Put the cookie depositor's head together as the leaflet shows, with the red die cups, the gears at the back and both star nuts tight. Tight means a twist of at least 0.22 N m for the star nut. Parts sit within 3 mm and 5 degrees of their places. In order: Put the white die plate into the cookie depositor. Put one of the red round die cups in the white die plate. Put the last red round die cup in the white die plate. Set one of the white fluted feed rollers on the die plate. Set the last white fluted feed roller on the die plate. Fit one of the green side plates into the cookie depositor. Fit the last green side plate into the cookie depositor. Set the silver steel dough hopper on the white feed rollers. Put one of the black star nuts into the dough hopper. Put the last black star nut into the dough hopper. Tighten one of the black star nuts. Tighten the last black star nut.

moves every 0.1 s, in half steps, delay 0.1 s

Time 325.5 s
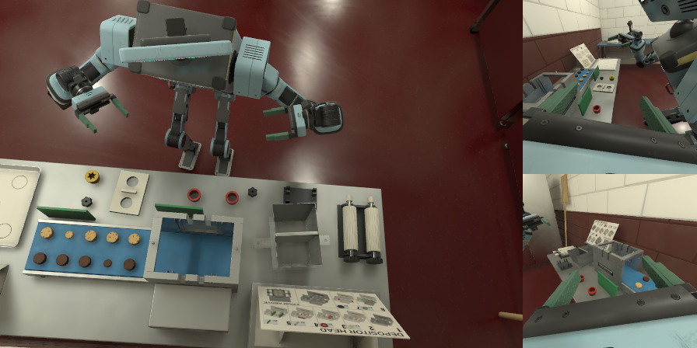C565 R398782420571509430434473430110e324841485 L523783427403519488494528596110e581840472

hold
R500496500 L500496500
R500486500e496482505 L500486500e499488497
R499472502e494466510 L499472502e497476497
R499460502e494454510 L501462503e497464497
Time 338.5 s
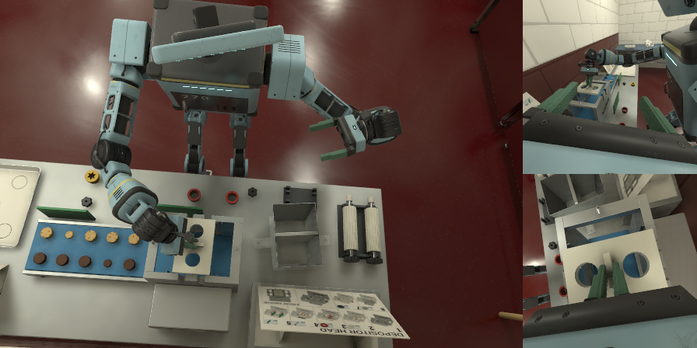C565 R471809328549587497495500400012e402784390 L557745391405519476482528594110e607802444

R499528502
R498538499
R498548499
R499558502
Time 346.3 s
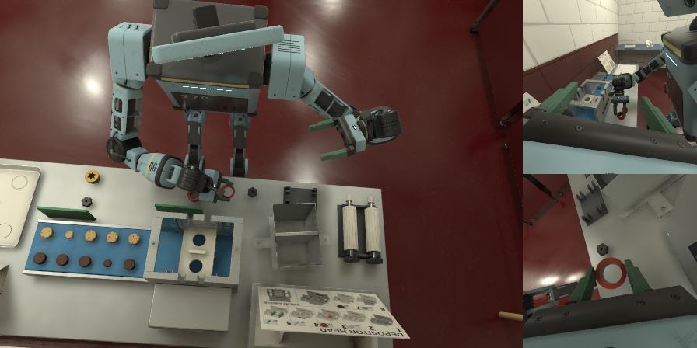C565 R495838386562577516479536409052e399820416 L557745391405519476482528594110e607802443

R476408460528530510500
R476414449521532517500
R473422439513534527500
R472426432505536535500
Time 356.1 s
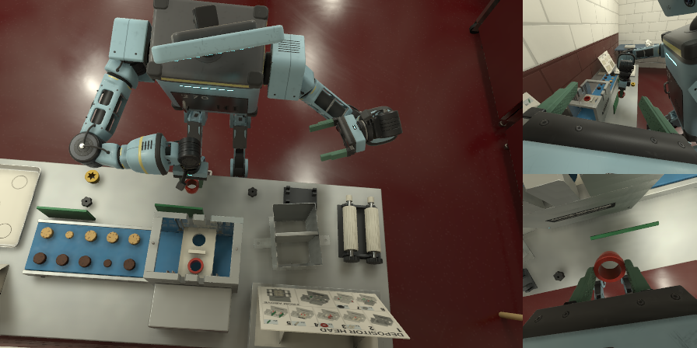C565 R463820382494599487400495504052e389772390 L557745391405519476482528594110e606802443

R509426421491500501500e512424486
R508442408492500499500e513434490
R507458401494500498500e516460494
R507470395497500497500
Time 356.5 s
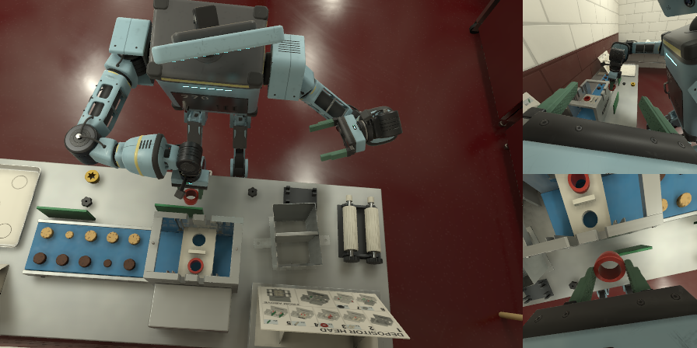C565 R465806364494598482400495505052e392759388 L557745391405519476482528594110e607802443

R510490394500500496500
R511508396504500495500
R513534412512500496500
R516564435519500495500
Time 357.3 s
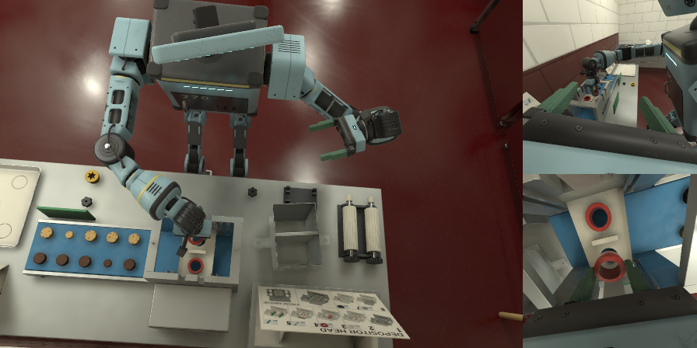C565 R470825338500600506400500505052e412769386 L557745391405519476482528594110e607802444

R504538510511500500500
R502518505504500500500
hold
hold
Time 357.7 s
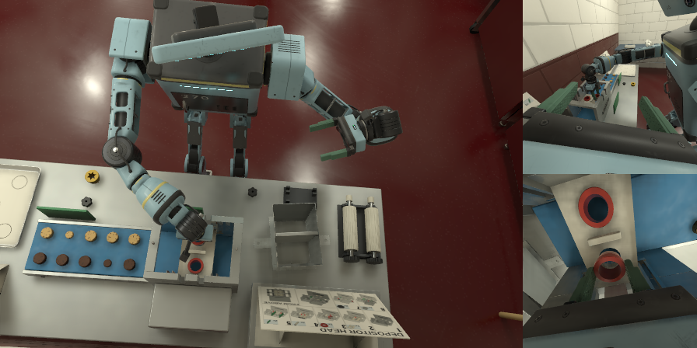C565 R471830340500599510400500505052e414771387 L557745391405519476482528594110e607802444

R498510504
R498518504
R498522504
R501520503
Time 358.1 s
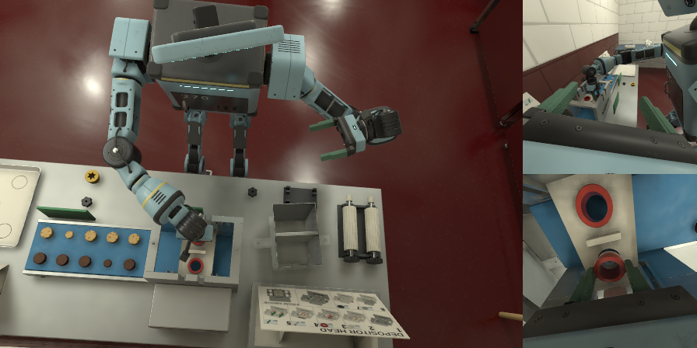C565 R471833340500599510400500505052e414773387 L557745391405519476482528594110e606802444

R500520500
R500520500
R500524500
R500524500
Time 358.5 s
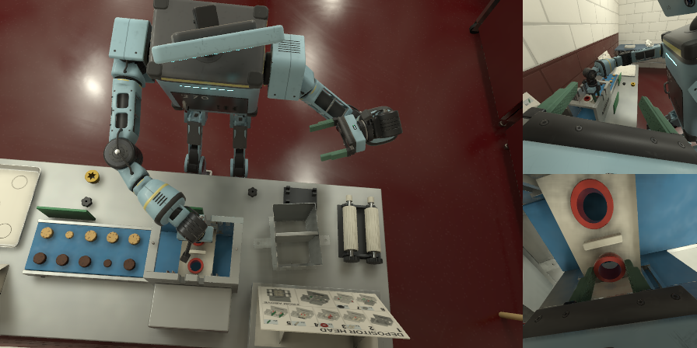C565 R471838340500599510400500505052e415775387 L557745391405519476482528594110e606802444

R500516500
hold
hold
R500502500500500500516 L500500500500500500464
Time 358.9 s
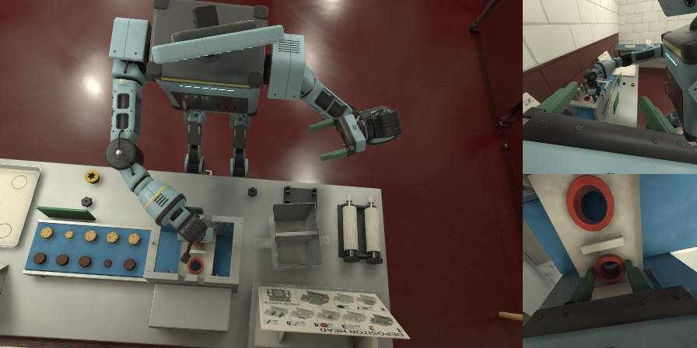C565 R471840340501599510400500505052e415776388 L557745391405519476482528594110e606802444

hold
hold
hold
hold
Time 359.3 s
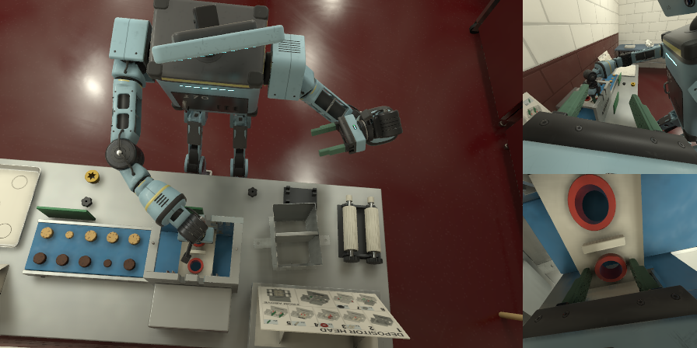C565 R471840340501599510400500504068e415776388 L557745391405519476482528594074e607802444

hold
R498498499 L502502496501500498500
R499478497 L512512488508496492500
R498452495 L523522475516490483500
R491436496493502501500 L540536462526486474500
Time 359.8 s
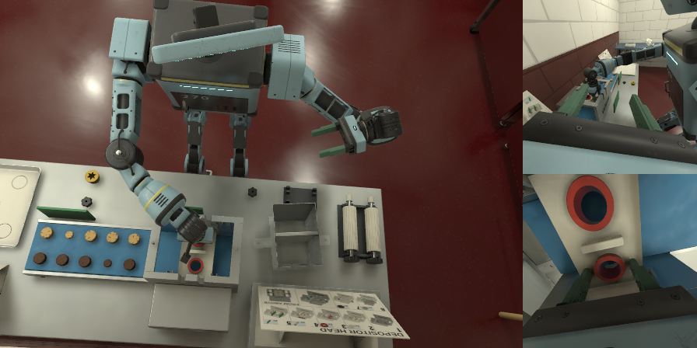C565 R470838340500599510400500505068e415775387 L558746390406522475481526595074e607801444

R477432497481502503500 L551548452531482467500
R460426498469504507500 L555552447535480463500
R445424501459506509500 L553552446536478461500
R438432502458506508500 L551548452533478464500
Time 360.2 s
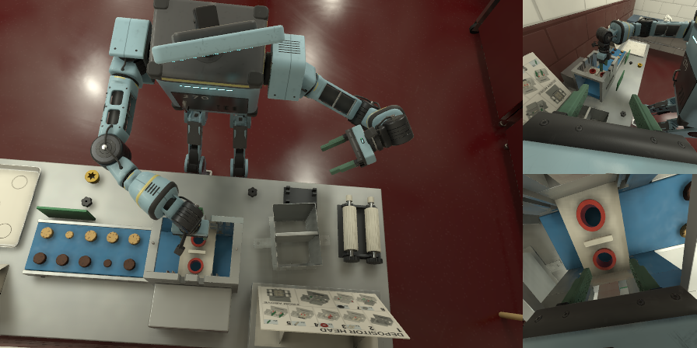C565 R464821339497600493400498507068e399765387 L570757379419552472472507596074e617782448

R438446504461506505500 L547544459529480467500
R436454503464504504500 L546542463528480470500
R432464502464504504500 L546544472526478474500
R430470501466504503500 L545548480524474478500e507440509
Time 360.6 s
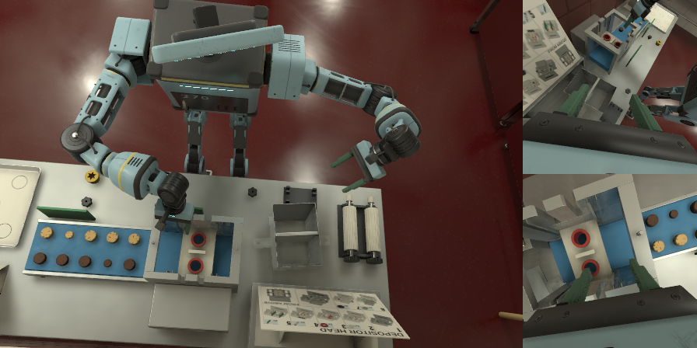C565 R452811340493594466401497512068e386760390 L580765371436573475459495591074e621767450

R425474503466502503500 L546552484524470480500e502470505
R414472503461502505500 L552566489522464479500
R405468504457502504500 L559580494519458480500
R397470509460504503500 L557594498512460481500e497408542
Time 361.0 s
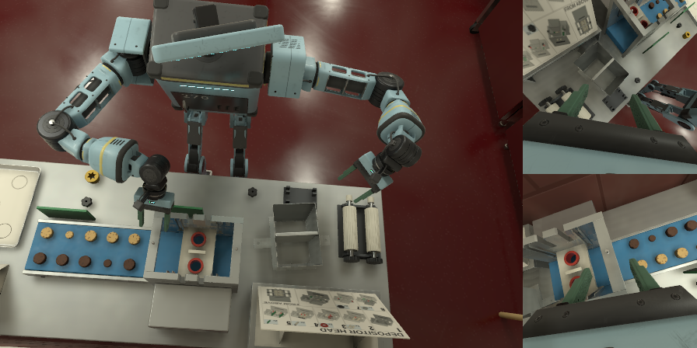C565 R435804340490581442401498515068e368758399 L591777368454586477438488578074e622756453

R394466510464506502500e416500576 L563594500501462483500e495440537
R398472510472506504500e426496578 L558600501495466487500
R406472508481506505500e438494576 L558596501490470487500
R423482507490506504500e456498559 L556598500490470487500
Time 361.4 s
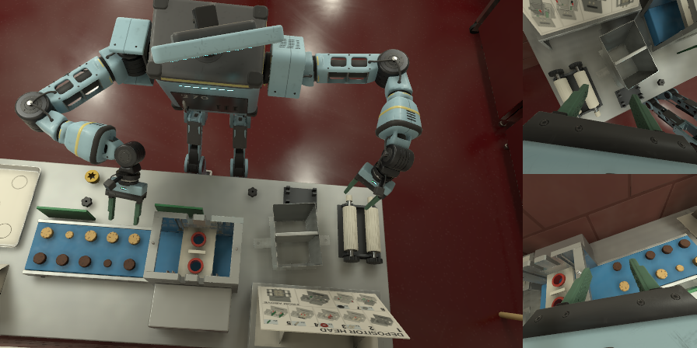C565 R413797342486562423402501518068e350758415 L604798368472591469418493556074e621741461

R446488505495504502500e471498542 L556596500490470487500
R473496502 L556600500490472487500
L558600501490472487500
L558598502490470487500
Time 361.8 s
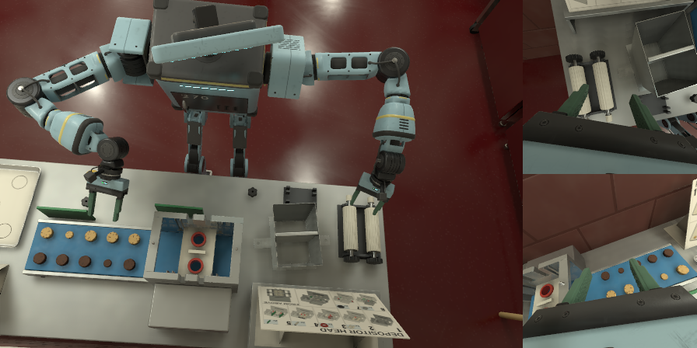C565 R400794343483558420402500521068e342758425 L618822368490590457406506535074e621741460

L558598502490470487500
R500500500 L554594501489472489500
L551590502491472490500
L540570502493478491500
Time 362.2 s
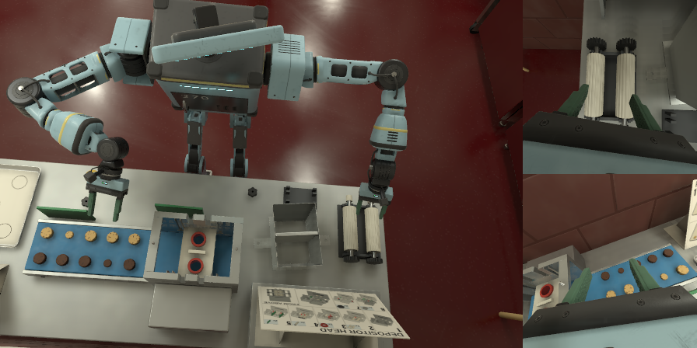C565 R400794343483558420402500521068e343758425 L631842369507587451402516514074e622751456

L530548502494484493500
L515524500
L504508500499496497500
hold
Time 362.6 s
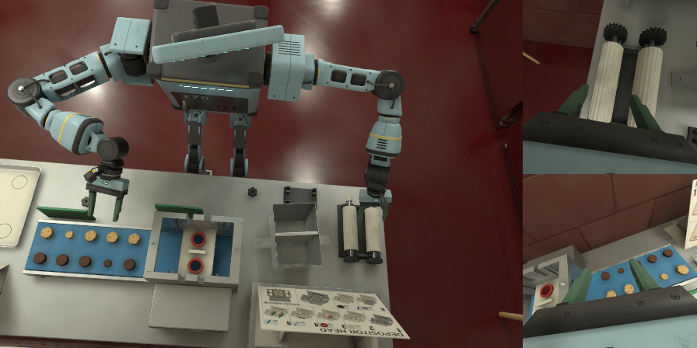C565 R400794343483558420402500521068e343758425 L636851369515585449402520504074e622756456

hold
L505518487
L512534477
L513542473
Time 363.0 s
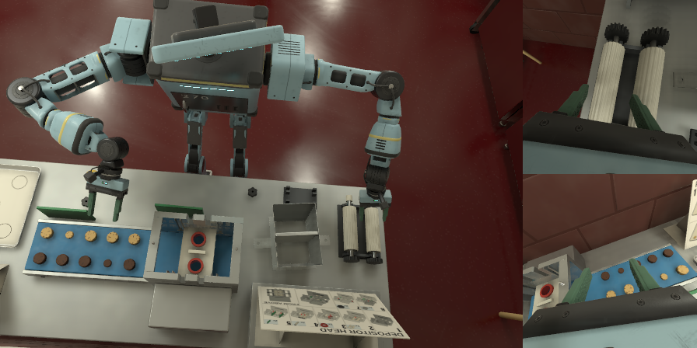C565 R400794343483558420402500521068e343758425 L637854367516585449402521503074e622762455

L513540473498498499500
L510538476
L508534480
L506530481
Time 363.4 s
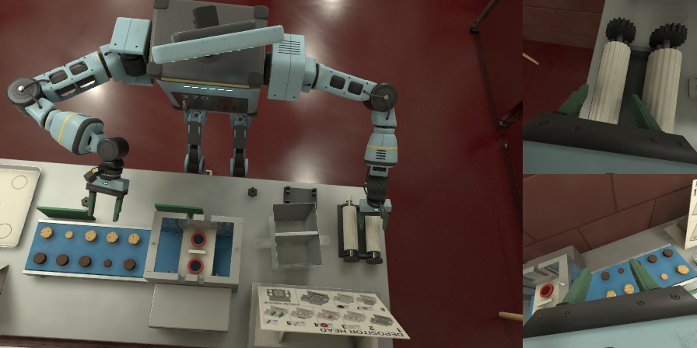C565 R400794343483558420402500521068e343758424 L639861362516584449402521503074e621771452

L504528484
L504516491
hold
hold
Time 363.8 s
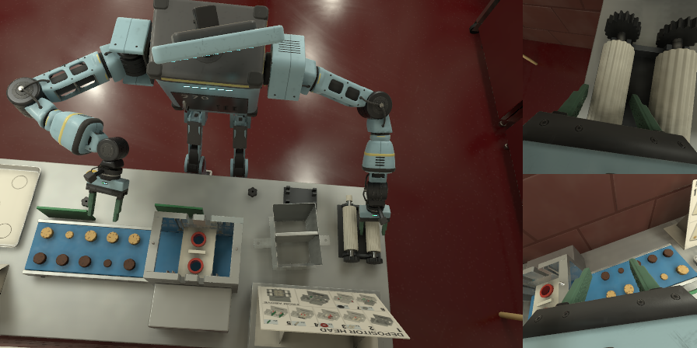C565 R400794343483558420402500521068e343758425 L640867359517584449402521502074e619778450

hold
L500500500500500500460
L500500500500500500460
L500500500500500500460
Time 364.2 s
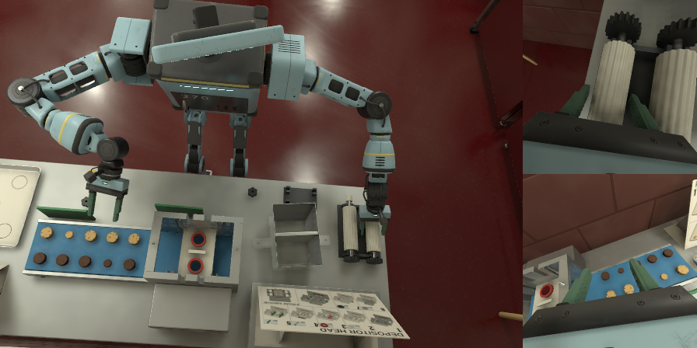C565 R400794343483558420402500521068e343758425 L640867359517584449402521502056e619778450

L500500500500500500460
L500496500500500500490
L500478500500500500490
L498454499500500500490
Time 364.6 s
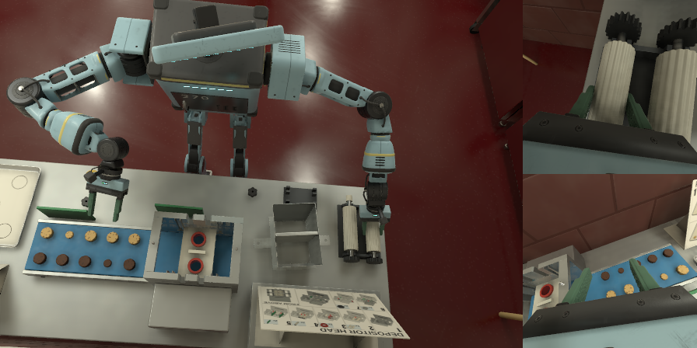C565 R400794343483558420402500521068e343758424 L640866359517584449402521503053e619777450

L492434492499502502500
L480428492
L459426483501504507500
L438426476504506512500
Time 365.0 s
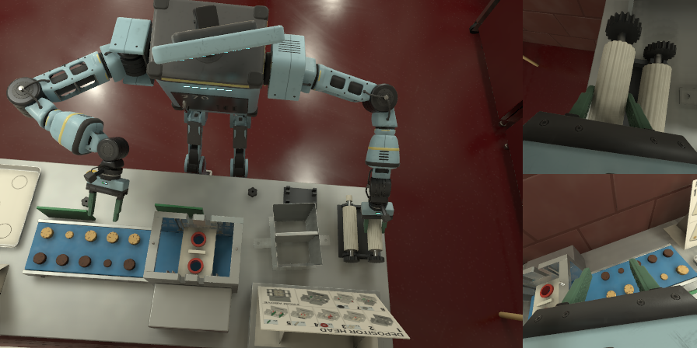C565 R400794343483558420402500521068e343758425 L636852357514585450402518504053e621768452

L422428469505508515500
L414430468505508515500
L408434472505508515500
L404440475506508518500
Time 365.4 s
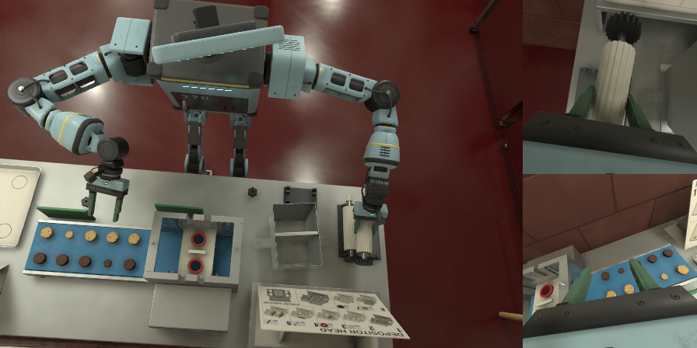C565 R400794343483558420402500521068e343758424 L618838351501588453401507510053e621767450

L402446476507508520500
L397450476507508520500
L396452478507508520500
L396452480507508520500
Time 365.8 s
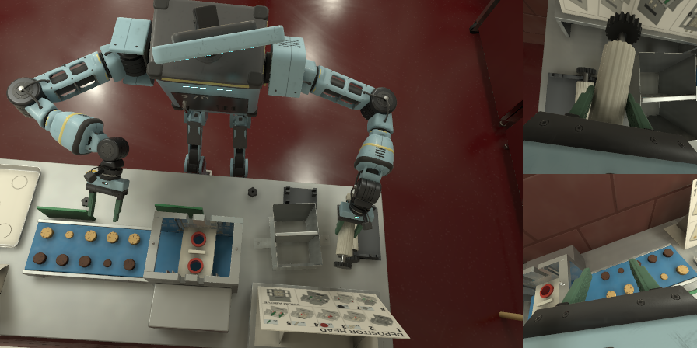C565 R400794343483558420402500521068e343758424 L596828346486590459402492516053e619773444

L397452481507510520500e481526457
L397452481506510522500
L397452481507508520500
L397452481507508520500
